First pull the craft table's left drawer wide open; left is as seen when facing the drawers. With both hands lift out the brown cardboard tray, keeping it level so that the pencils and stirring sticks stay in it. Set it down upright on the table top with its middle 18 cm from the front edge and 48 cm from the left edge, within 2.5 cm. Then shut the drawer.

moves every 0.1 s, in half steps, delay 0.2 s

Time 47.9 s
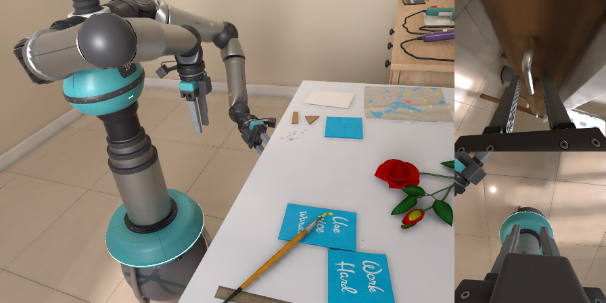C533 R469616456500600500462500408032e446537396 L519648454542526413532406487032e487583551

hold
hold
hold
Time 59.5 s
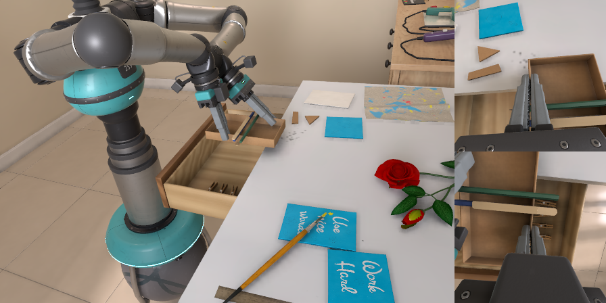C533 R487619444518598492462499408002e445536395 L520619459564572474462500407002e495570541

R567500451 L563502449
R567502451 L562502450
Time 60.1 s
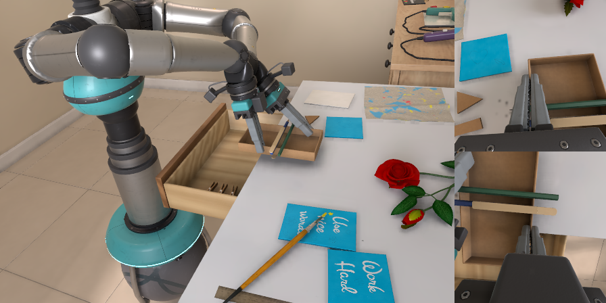C533 R508620428518598492462500408002e445540394 L541619443564572474462500407002e497569526

R566502453 L560502451
R563502453 L558504453
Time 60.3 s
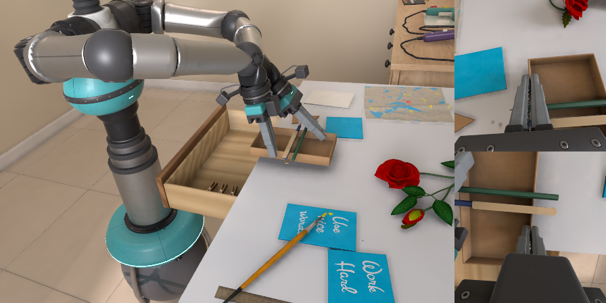C533 R515620422518598492461500408002e447543395 L548620437564572474462500407002e497569520

R559504455 L555506455
R550508466 L543508464
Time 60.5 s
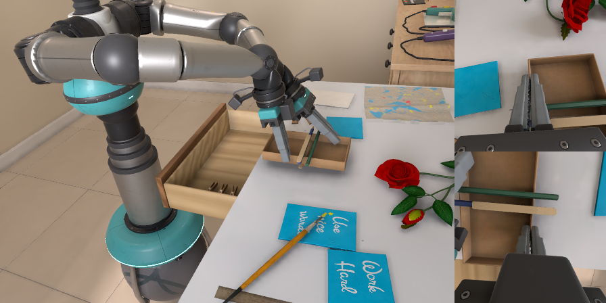C533 R522621417519598492462500408002e449545397 L555620432564572474462500407002e497569513

R538512475 L533514472
R526518483 L521518483
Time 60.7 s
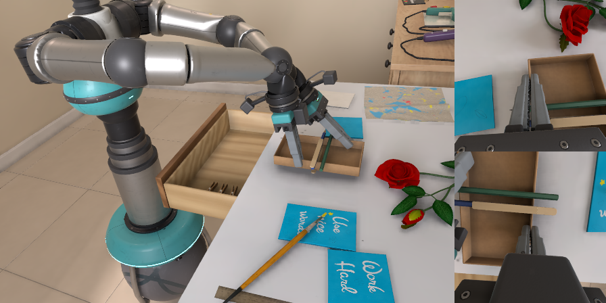C533 R528621412519598493462500408002e452548401 L561621427564572474462500407002e495569505

R516520491498500499500 L511520491
R509516497 L504516493
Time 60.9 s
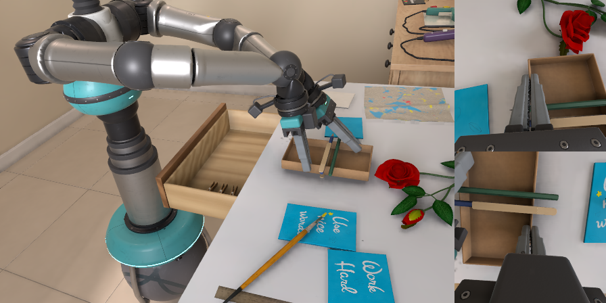C533 R531623410519598493462500408002e454551404 L565622425564572474462500407002e493569499

R506510499 L502510497
L498506499
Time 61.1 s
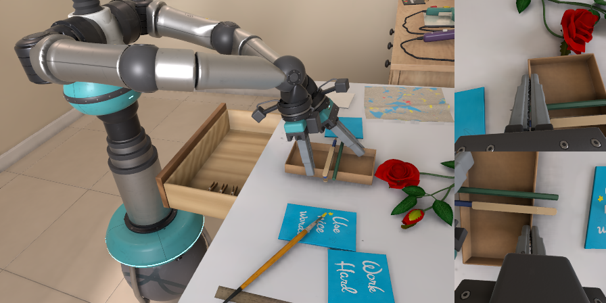C533 R532625409519598492462500408002e455553406 L566624424564572474462500407002e491570496

hold
hold
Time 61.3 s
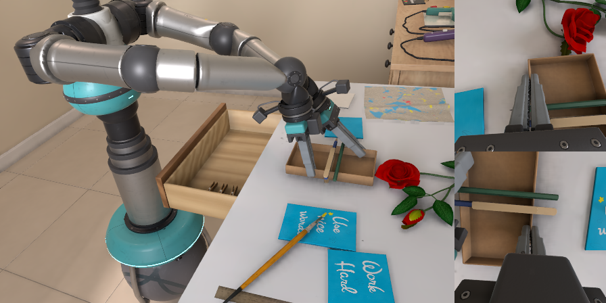C533 R533625409519598492462500408002e456554407 L566625424564572474462500407002e490570495

R503506499501500498516 L498506499500500500516
hold
hold
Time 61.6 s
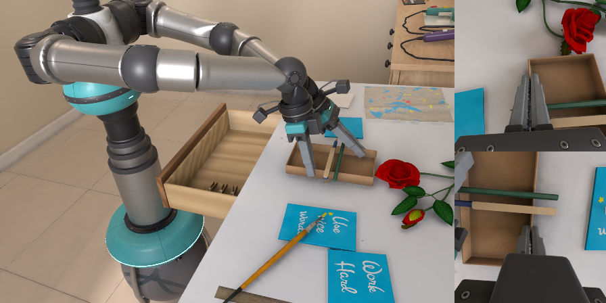C533 R533625409519598492462500408002e456554407 L566625424564572474462500407002e490570495

hold
hold
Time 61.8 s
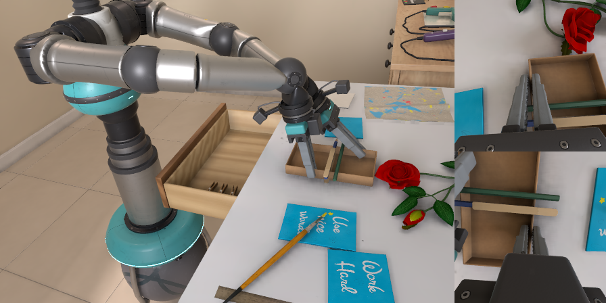C533 R533626409519598493462500407012e456554407 L566625424564572474462500407010e490570494

hold
R500490500 L497496501
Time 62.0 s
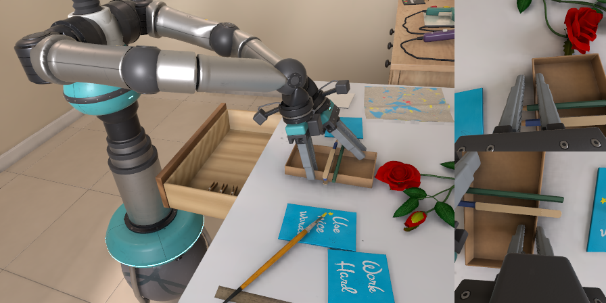C533 R533626409519598493462500408018e456554407 L566625424564572474463500407017e490571495

R497474501 L496480502
R488458499 L491458506
